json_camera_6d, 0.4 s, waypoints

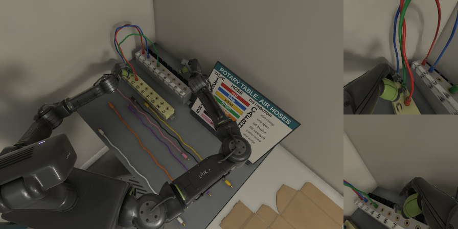R 47 -227 1030, -59 -14 80, 61 -72 33, 13, tips 15 27 124, 15 67 125, 7 44 74, -10 40 66, -22 40 60. L -219 -227 1151, 56 -3 83, 57 74 -35, 2, tips 15 -35 124, 16 -58 126, 7 -45 62, -10 -44 55, -22 -43 50. Base. Camera 1034, 1 -42 -91
{"right": {"position": [0.047, -0.227, 1.030], "rotation": [-0.526, -0.681, -0.509, 0.613, -0.719, 0.329], "gripper": 0.013, "thumb": [0.015, 0.027, 0.124], "index": [0.015, 0.067, 0.125], "middle": [0.007, 0.044, 0.074], "ring": [-0.010, 0.040, 0.066], "little": [-0.022, 0.040, 0.060]}, "left": {"position": [-0.219, -0.227, 1.151], "rotation": [0.603, -0.669, -0.435, 0.570, 0.742, -0.353], "gripper": 0.002, "thumb": [0.015, -0.035, 0.124], "index": [0.016, -0.058, 0.126], "middle": [0.007, -0.045, 0.062], "ring": [-0.010, -0.044, 0.055], "little": [-0.022, -0.043, 0.050]}, "base": [0.000, 0.000, 0.000]}

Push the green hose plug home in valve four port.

{"right": {"position": [0.047, -0.227, 1.031], "rotation": [-0.524, -0.684, -0.507, 0.615, -0.716, 0.331], "gripper": 0.014, "thumb": [0.015, 0.026, 0.125], "index": [0.015, 0.068, 0.125], "middle": [0.007, 0.044, 0.074], "ring": [-0.010, 0.040, 0.064], "little": [-0.021, 0.040, 0.059]}, "left": {"position": [-0.223, -0.225, 1.157], "rotation": [0.619, -0.670, -0.410, 0.570, 0.742, -0.352], "gripper": 0.000, "thumb": [0.017, -0.052, 0.119], "index": [0.019, -0.040, 0.119], "middle": [0.007, -0.045, 0.062], "ring": [-0.010, -0.043, 0.055], "little": [-0.022, -0.043, 0.050]}, "base": [0.000, 0.000, 0.001]}
